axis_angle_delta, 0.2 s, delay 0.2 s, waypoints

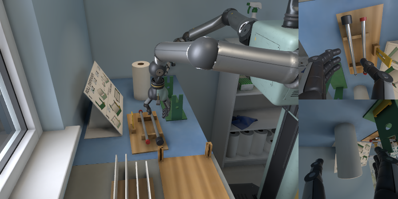R 520 -581 169, 67 51 -54, -57 82 6, 126, tips 0 -75 145, 23 74 147, 0 74 147, -23 74 147. L 540 -97 136, 0 -10 -99, 99 -12 1, 50, tips 0 41 145, 23 -27 147, 0 -27 147, -23 -27 147. Base. Camera 592 852 732, -1 -88 -48, -100 3 -3

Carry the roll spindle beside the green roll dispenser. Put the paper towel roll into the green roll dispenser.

right position: 0.7 -0.4 -1.8; rotation: 0.29 -0.89 0.35 8.5
left position: 1.0 -0.8 -2.6; rotation: -0.05 0.04 1.00 11.0; gripper: 3.9; thumb: 0.0 -1.1 0.0; index: 0.0 0.2 0.0; middle: 0.0 0.2 0.0; ring: 0.0 0.2 0.0
base: -0.1 0.0 0.0
